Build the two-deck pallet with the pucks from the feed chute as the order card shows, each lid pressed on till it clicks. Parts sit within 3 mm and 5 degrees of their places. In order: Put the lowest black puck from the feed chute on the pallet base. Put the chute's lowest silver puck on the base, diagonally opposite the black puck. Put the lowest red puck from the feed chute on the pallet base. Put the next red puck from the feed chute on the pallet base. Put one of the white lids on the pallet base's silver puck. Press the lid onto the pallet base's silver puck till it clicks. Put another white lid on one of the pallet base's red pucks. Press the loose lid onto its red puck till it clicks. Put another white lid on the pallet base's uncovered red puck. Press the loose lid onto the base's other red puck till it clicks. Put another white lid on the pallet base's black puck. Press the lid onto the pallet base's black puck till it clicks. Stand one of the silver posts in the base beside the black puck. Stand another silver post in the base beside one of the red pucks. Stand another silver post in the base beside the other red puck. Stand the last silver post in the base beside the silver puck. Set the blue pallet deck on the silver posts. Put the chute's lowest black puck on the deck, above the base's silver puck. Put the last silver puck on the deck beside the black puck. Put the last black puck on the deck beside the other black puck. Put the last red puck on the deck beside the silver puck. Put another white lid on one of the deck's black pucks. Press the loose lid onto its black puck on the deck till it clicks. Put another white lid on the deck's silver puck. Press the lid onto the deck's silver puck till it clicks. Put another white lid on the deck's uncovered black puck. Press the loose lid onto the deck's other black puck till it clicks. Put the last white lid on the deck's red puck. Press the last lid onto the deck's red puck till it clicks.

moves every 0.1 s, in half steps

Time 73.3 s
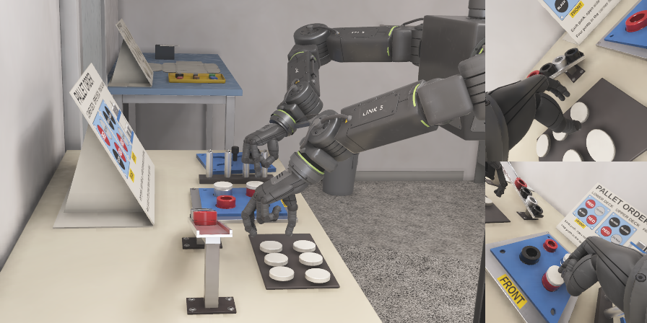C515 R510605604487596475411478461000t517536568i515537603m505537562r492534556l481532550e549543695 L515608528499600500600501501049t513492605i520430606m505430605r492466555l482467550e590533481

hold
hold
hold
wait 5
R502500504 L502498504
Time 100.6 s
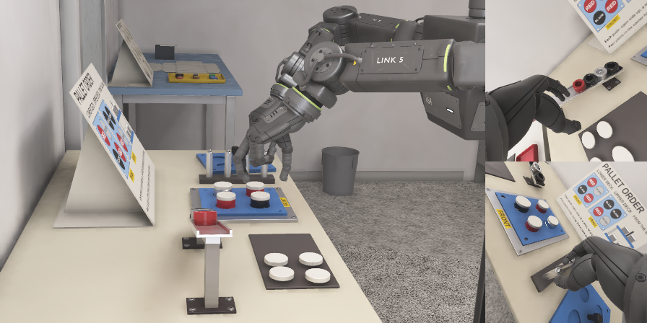C515 R516599640500600500415500448015t513520604i513558605m505537562r492534556l482533550e569532717 L510579514500600500599500510049t512492605i520430605m505430605r492466555l482467550e599527478

R502534501t500502500i499499500
R502518501t500504500i500497500
R503508500t500504500
Rt500504500i500497500
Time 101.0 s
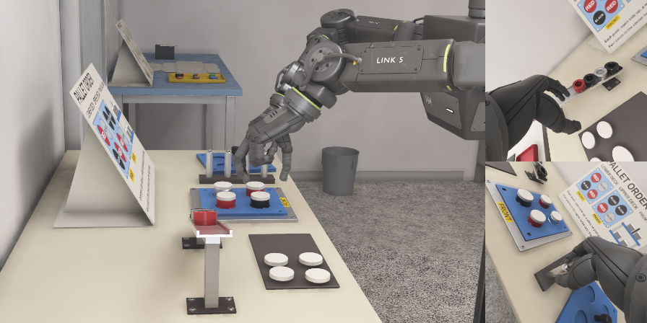C515 R516604640500600500415500448011t513523604i513556605m505537562r492534556l482533550e568534716 L510579514500600500599500510049t512492605i520430605m505430605r492466555l482467550e599527478

Rt500504500i500497500
R502500501i500497500
Rt500503500i500497500
Rt500504500i500497500
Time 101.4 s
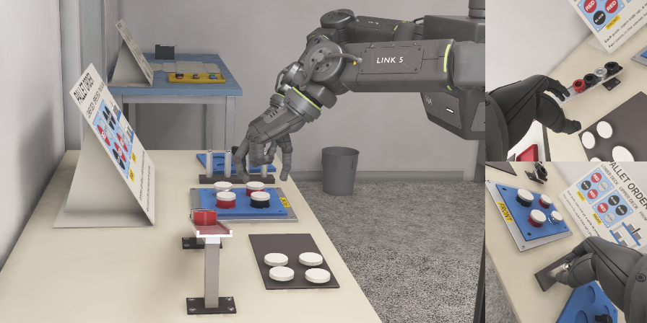C515 R516604640500600500415500448006t513526604i513553605m505537562r492534556l482533550e568534716 L510579514500600500599500510049t512492605i520430605m505430605r492466555l482467550e599527478

Rt500499500i500498500
Rt500503499i500497499r500500499l501500499
Rt501508497i501492497m500500498r500500498l501500498
Rt501511497i501491497m500500497r500500497
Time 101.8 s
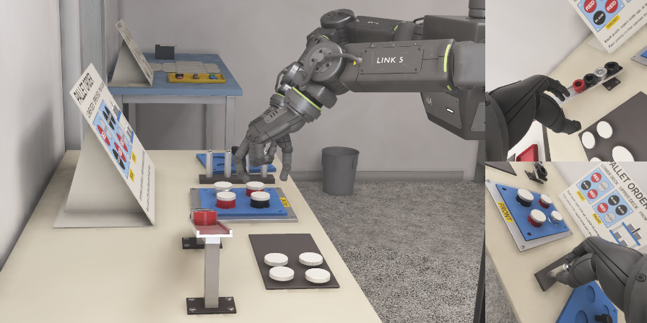C515 R516604640500600500415500448005t513527604i513552605m505537562r492534555l482533549e568534716 L510579514500600500599500510049t512492605i520430605m505430605r492466555l482467550e599527478

R503496500l501500498
R503486500m500500497r500500498l500500498
R502470494500502500500r500500498
R505444475m500500497r500500498l500500498
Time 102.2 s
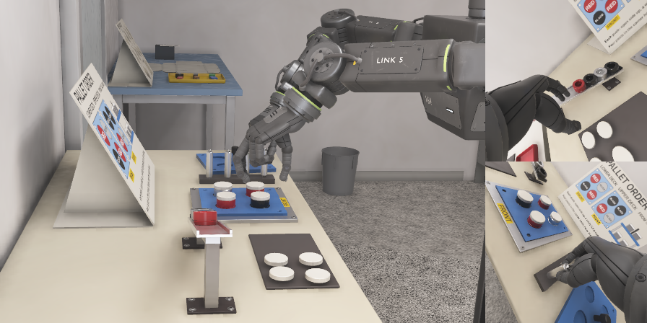C515 R516602640500600500414500448004t513528604i513552605m505537558r492534552l482533547e568533716 L510579514500600500599500510049t512492605i520430605m505430605r492466555l482467550e599527478

R507422451501504498500e470460470
R509418417501506498500t500509497m500500497r500500498l500501498e445450447 L503498500
R513430391500508500500e428452424
R515454372500510500500e414464400
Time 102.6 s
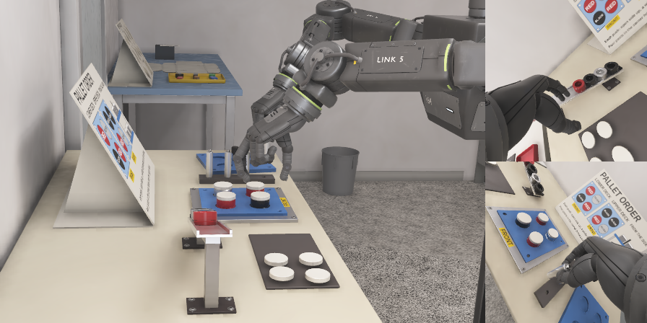C515 R517590628500600500413500451004t513528604i513552605m505537555r492534550l482534545e561526709 L510579514500600500599500510049t512492605i520430605m505430605r492466555l482467550e599527478

R516476365500510500500m500500498r500501498l500501498e413476386
R516490362500510500500e416486370
R516498362499510502500e426490363
R516504362499512502500m500501499r500501499
